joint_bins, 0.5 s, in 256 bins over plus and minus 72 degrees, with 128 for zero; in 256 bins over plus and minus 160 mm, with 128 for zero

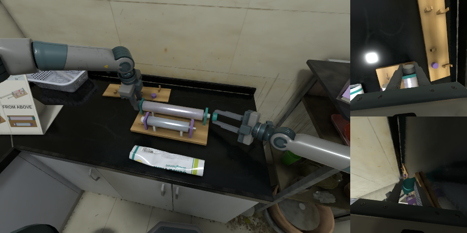R joints 51 58 -82 112 82 1 96, 618 -134 828, 55 80 -26, -50 6 -87, 39. L joints 96 41 -110 100 -98 68 -35, 662 239 832, 18 0 -98, 98 -11 18, 38. Torso joints 643. Base. Head 6 49. Camera 133 7 1365, 66 7 -75, 10 -100 0

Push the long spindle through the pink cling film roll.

93 120 175 137 66 97 177 1 128 128 128 128 128 128 128 0 128 128 128 128 128 128
